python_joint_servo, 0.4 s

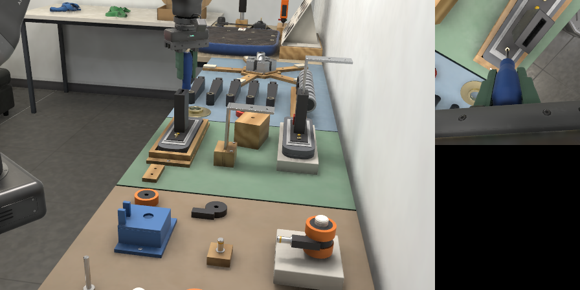R joints -3 44 68 0 69 107, 642 -34 938, 0 0 -100, -97 24 0, 27. Torso joints 414. Base. Camera -200 -957 1267, 67 63 -40, 70 -72 3
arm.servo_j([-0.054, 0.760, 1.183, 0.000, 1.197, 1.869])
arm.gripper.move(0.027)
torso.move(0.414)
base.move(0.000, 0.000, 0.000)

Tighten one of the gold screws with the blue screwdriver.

arm.servo_j([-0.053, 0.755, 1.183, 0.000, 1.203, 1.050])
arm.gripper.move(0.000)
